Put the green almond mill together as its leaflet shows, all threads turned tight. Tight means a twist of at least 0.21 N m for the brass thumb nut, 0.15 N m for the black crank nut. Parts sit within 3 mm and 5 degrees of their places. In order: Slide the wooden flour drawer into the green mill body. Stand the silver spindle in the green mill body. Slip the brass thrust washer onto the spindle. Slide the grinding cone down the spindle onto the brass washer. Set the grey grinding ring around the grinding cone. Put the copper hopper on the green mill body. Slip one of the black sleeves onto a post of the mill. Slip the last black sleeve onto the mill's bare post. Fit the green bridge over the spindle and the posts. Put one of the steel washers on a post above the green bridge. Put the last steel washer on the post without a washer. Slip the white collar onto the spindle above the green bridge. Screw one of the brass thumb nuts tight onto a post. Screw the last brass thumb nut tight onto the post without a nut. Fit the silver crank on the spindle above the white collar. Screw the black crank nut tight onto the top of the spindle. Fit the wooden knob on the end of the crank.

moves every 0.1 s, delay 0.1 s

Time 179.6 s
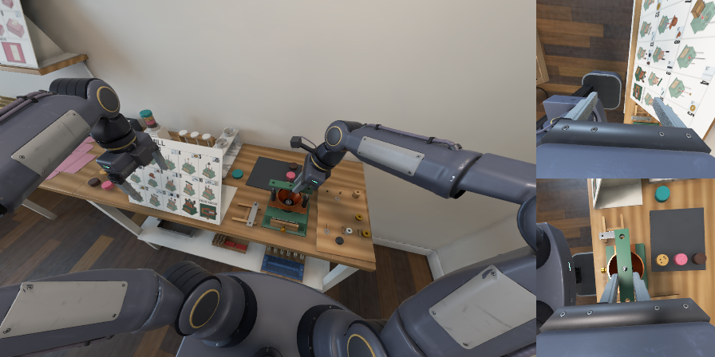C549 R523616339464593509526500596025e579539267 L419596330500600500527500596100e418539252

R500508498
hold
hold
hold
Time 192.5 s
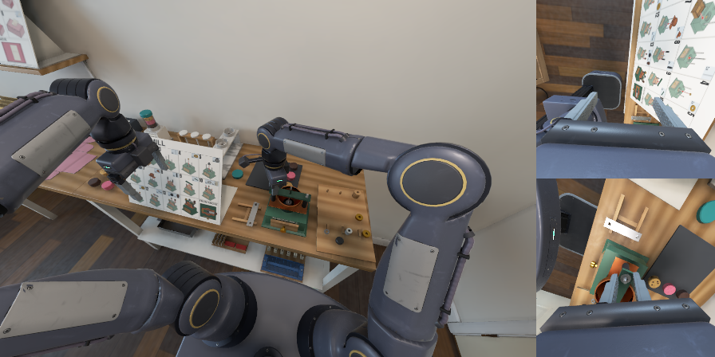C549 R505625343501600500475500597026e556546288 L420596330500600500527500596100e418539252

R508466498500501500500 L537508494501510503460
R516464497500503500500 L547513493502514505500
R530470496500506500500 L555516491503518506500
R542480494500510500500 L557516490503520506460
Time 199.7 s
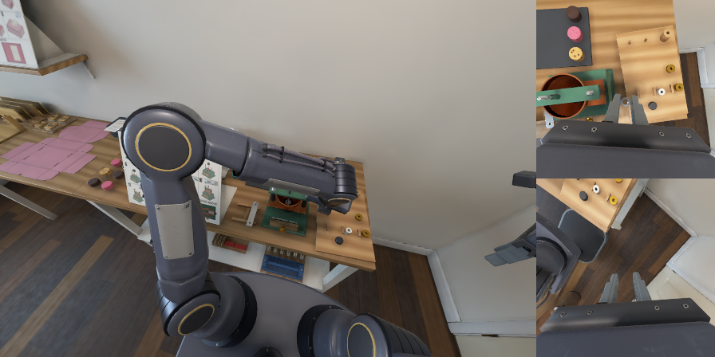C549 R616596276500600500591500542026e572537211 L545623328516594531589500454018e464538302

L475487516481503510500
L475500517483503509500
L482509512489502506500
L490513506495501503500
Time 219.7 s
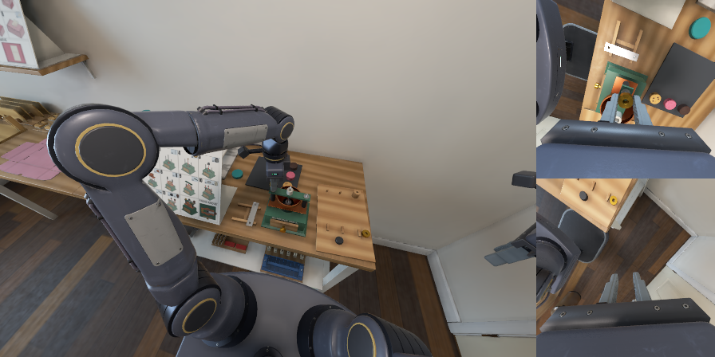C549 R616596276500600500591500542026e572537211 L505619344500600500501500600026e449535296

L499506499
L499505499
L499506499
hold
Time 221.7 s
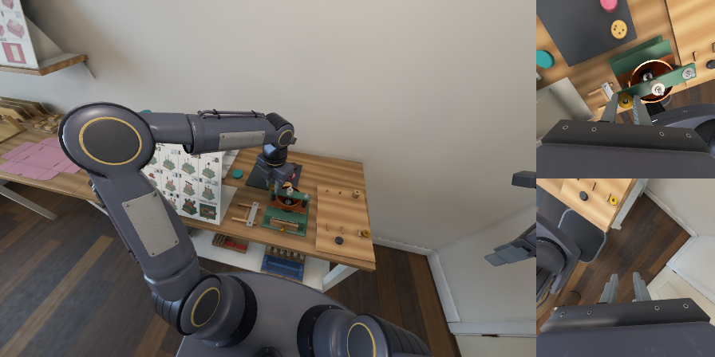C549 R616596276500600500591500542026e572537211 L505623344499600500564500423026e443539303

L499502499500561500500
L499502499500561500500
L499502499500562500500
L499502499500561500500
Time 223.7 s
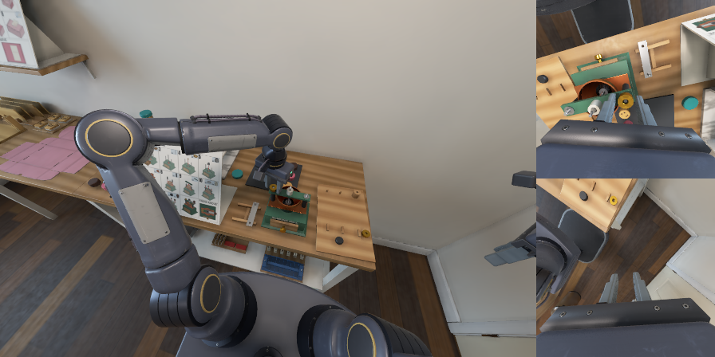C549 R616596276500600500591500542026e572537211 L505624344501600501417500555035e433550316

L500499498500456500500e504494493
L500499499500446500500
L499500499500442500500
L499499499501440500500
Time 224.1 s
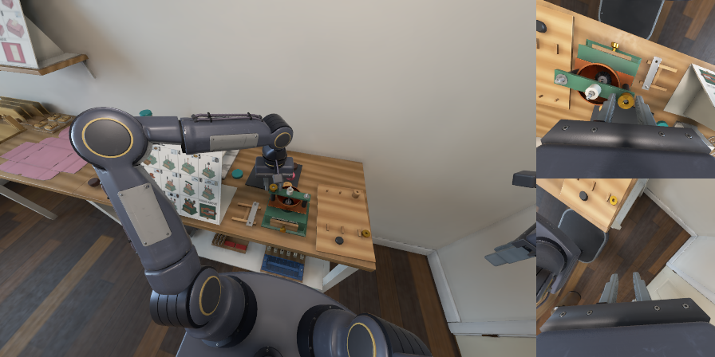C549 R616596276500600500591500542026e572537211 L505623344500600501400500493035e435547313

L499499499500441500500
L499499499500441500500
L499499499500441500500
L500500499500440500500
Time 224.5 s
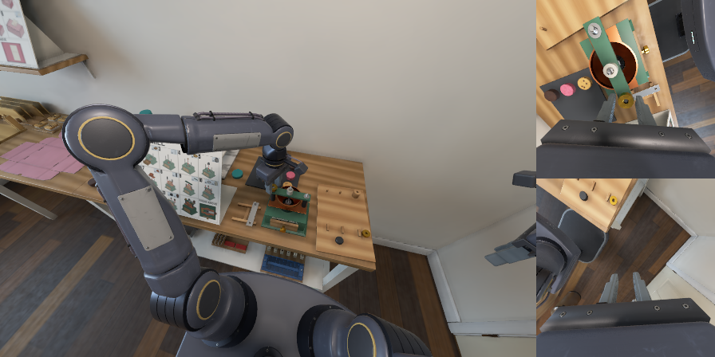C549 R616596276500600500591500542026e572537211 L505623344500600501440501420035e438543309

L499500499500441500500
L499499499500441500500
L499499499500440500500
L500499499500440500500
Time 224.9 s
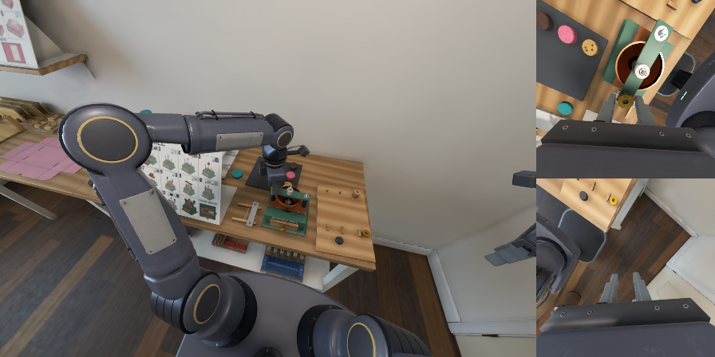C549 R616596276500600500591500542026e572537211 L505623344500600501510501401035e441541305

L499499499500441500500e504497497
L499499499500440500500
L499500499500441500500
L500500499500440500500
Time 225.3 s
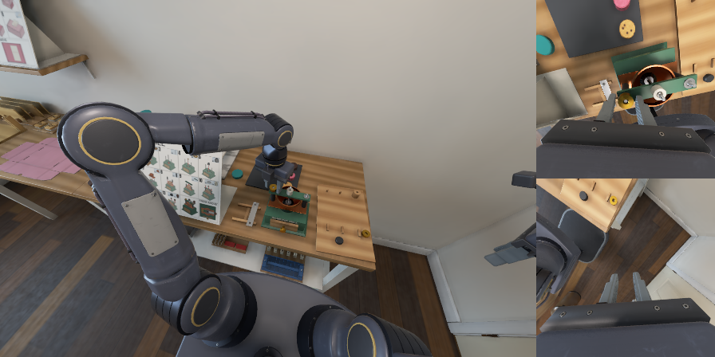C549 R616596276500600500591500542026e572537211 L505624344500600500588500452035e443539303

L499499499500440500500
L499499499500440500500
L499499499500440500500
L500500499500440499500
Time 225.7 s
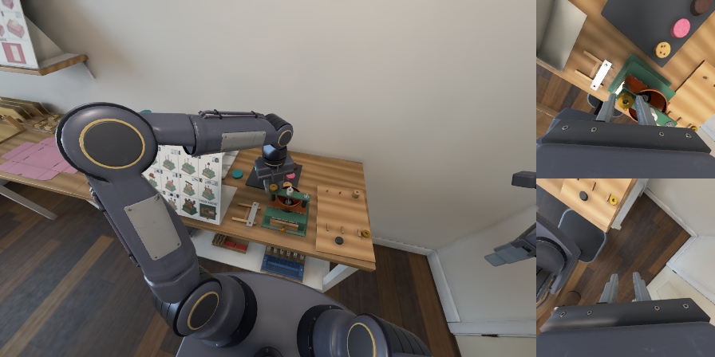C549 R616596276500600500591500542026e572537211 L505624344500600500593500536035e446537300

L499499499500441499500
L499499499500442500500
L499499500500450500500
L500500499500461500465
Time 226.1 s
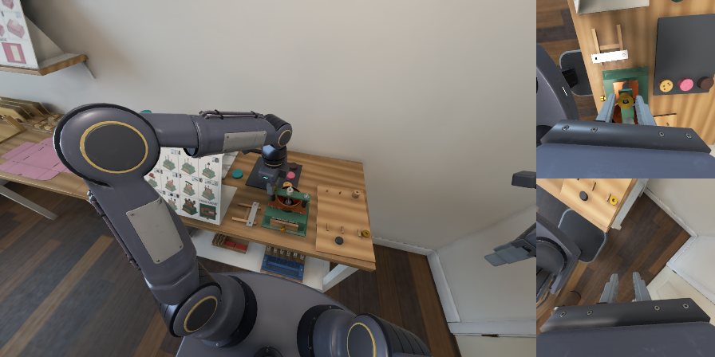C549 R616596276500600500591500542026e572537211 L505624344501600500537499593035e448536297

L499499499500477500500
hold
hold
hold
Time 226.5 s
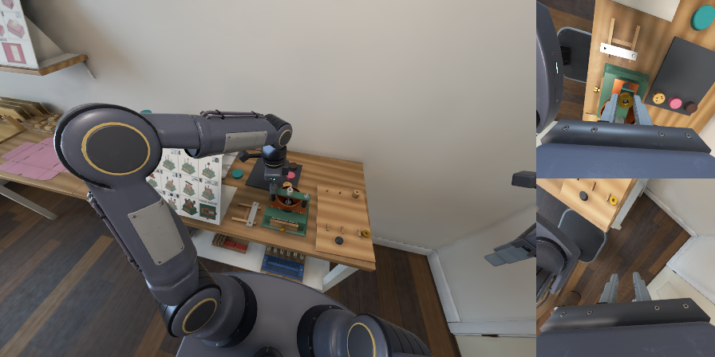C549 R616596276500600500591500542026e572537211 L505624344501600500509500600027e449535296

hold
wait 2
L500500500500514500500
L500500500500530500500
L500500500500545500500
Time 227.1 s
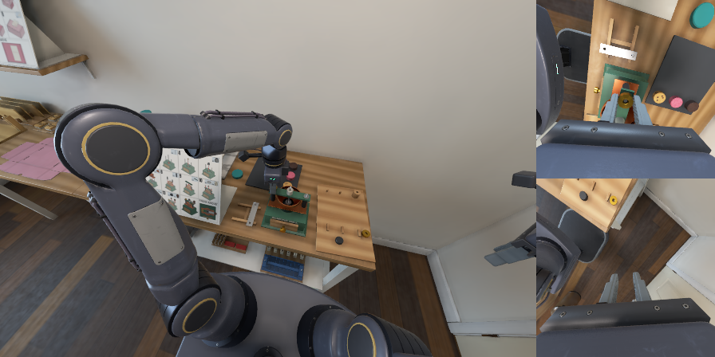C549 R616596276500600500591500542026e572537211 L505624344501600500517500599026e449535297

L499500500500554500500
L499500499500558499500
L499500499500559499500
L499500499500560500500e492505509
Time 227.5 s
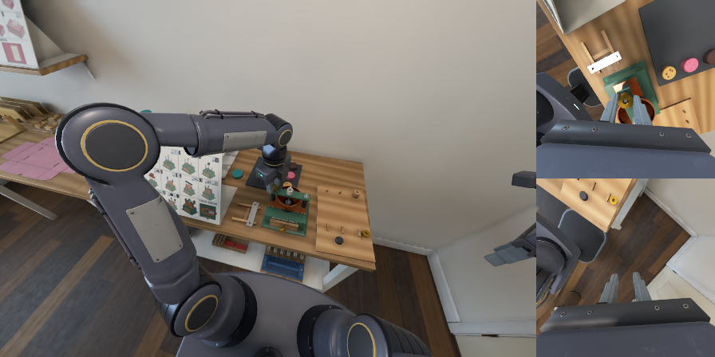C549 R616596276500600500591500542026e572537211 L505624344501600500577500563026e447536299

L499500500500561500500
L500500500500561499500
L499500500500561499500
L499500500500560499500
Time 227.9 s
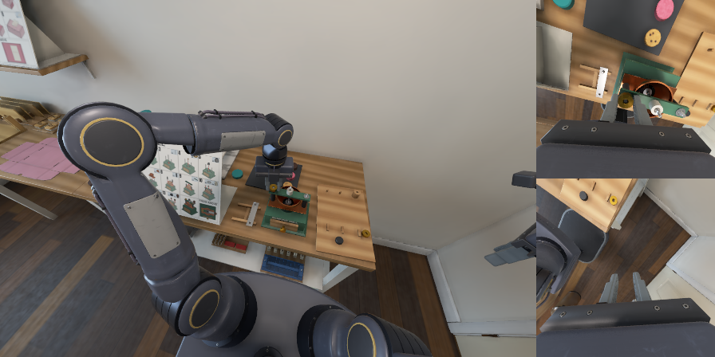C549 R616596276500600500591500542026e572537211 L505623344500600499598500483026e444538302

L499500500500559499500
L499500500500559499500
L499500499500561499500
L499500499500560499500
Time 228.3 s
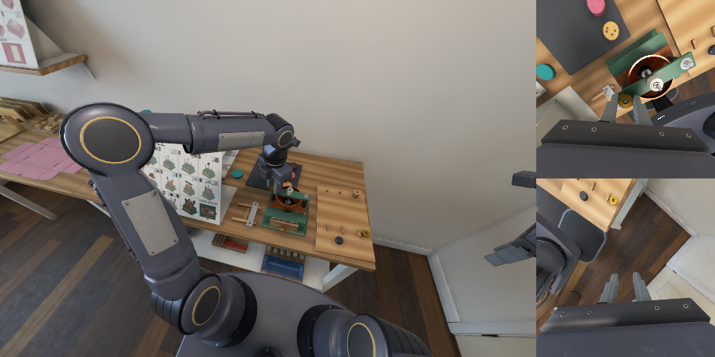C549 R616596276500600500591500542026e572537211 L505624344499600500551500414026e442540305

L499500499500559500500
L499500499500559500500
L499500499500560500500e491508510
L499500499500560500500
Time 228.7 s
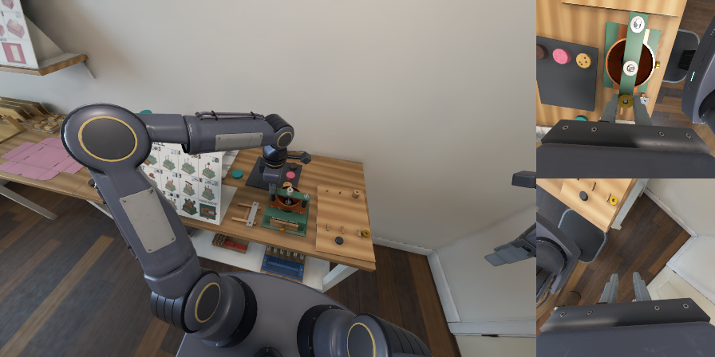C549 R616596276500600500591500542026e572537211 L505624344499600501468501405026e440542307

L499500499500559500500
L499500499500560500500
L499500499500559500500
L499500499500560500500
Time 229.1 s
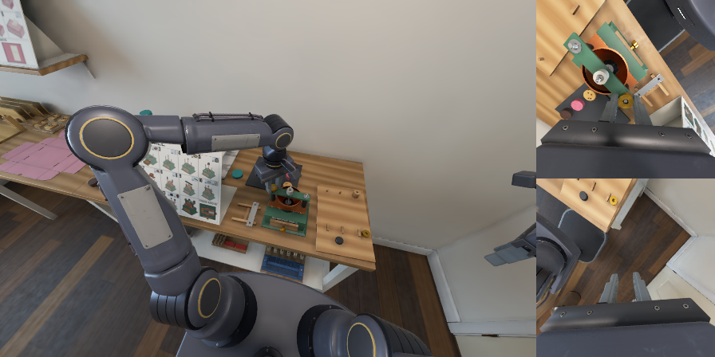C549 R616596276500600500591500542026e572537211 L505624344500600502412500452026e436545311

L499500499500558500500
L499500499500550500500
L499501499500540500510
L499500499500523500509
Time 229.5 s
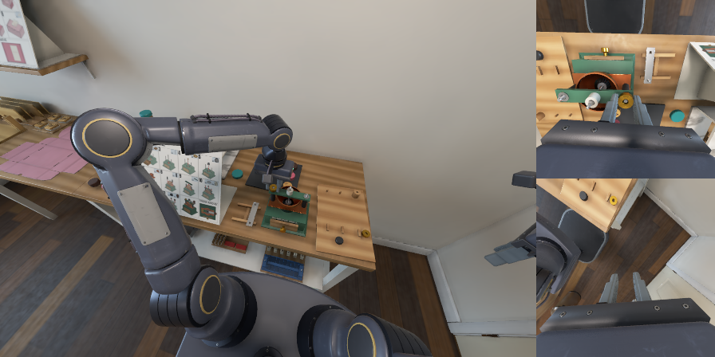C549 R616596276500600500591500542026e572537211 L505624344501600502408500540026e433548314

hold
hold
hold
L500500499
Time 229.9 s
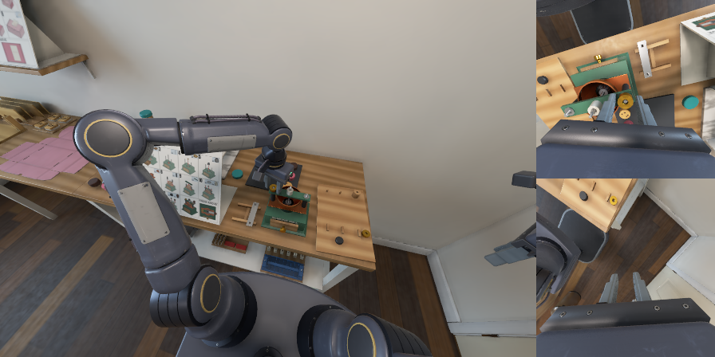C549 R616596276500600500591500542026e572537211 L505624344501600502418500558035e433549315

L500500499500498500500
L500499499500486500500
L499499499500471500500
L499499499500456499500
L499499499500446500500e506493492
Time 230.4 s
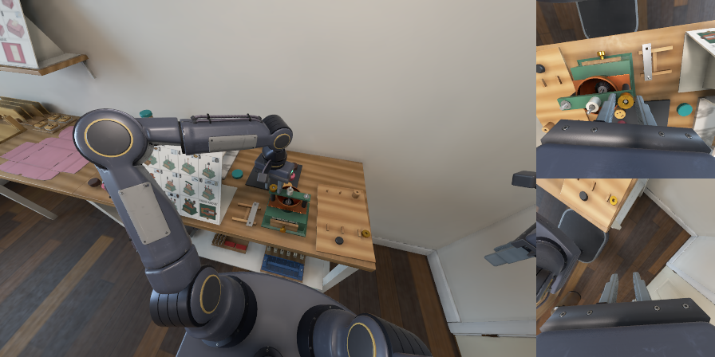C549 R616596276500600500591500542026e572537211 L505624344500600502408500540035e434548314

L500499499500443500500
L500499499500441500500
L499499499500440500500
L499499499500439500500
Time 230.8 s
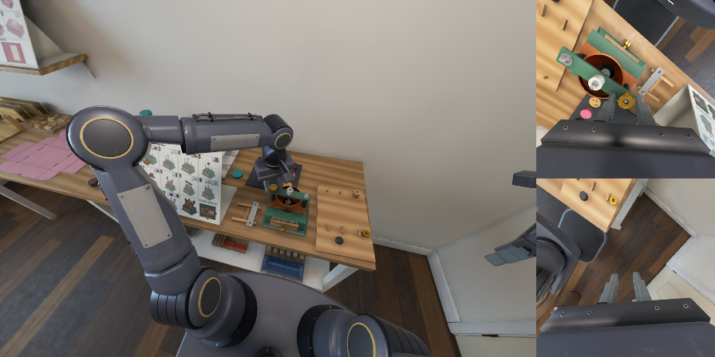C549 R616596276500600500591500542026e572537211 L505624344500600501407501463035e436545311

L499499499500441500500
L499499499500441500500
L499499499500440500500
L500499499500440500500
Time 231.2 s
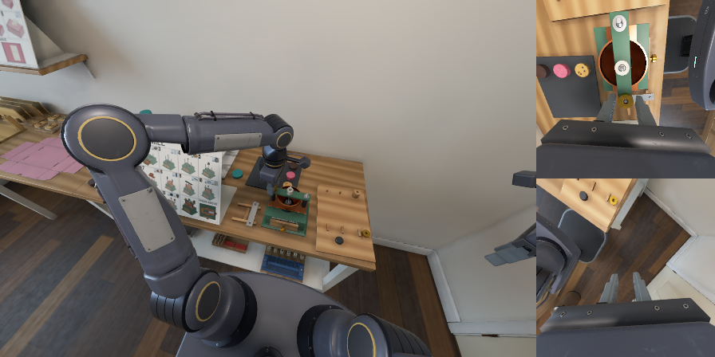C549 R616596276500600500591500542026e572537211 L505624344500600501469501405035e440542307

L500500499500440500500
L499500499500441500500
L499499499500441500500
L499499499500442500500e504497497
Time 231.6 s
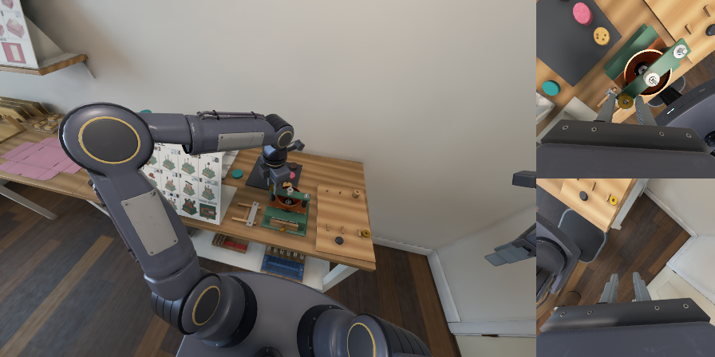C549 R616596276500600500591500542026e572537211 L505624343500600500552500415035e443540304

L500499499500440500500
L499500499500441500500
L499499499500441500500
L499499499500440500500
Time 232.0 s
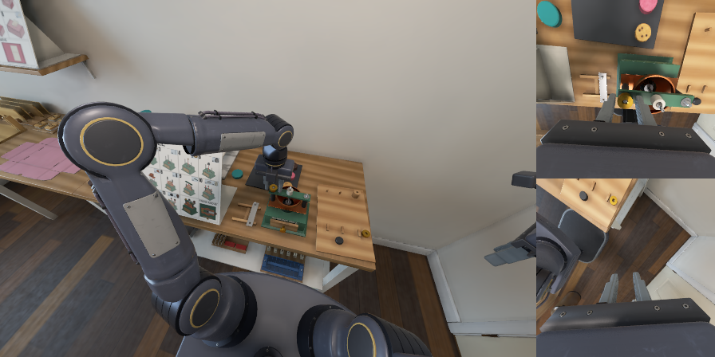C549 R616596276500600500591500542026e572537211 L505624344500600500598500482035e445538302

L499499500500440500500
L500500499500440499500
L499500499500440499500
L499499499500442500500
